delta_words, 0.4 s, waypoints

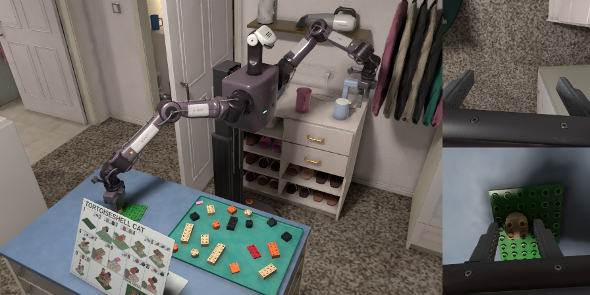R -493 1165 1223, 0 100 0, 23 0 97, 46. L 691 898 1687, 0 100 0, 57 0 82, 110. Base. Camera 2036, -2 57 82, 100 3 0

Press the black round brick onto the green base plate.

R right 35 up 32 near 6 cw 4 L right 0 B500500500
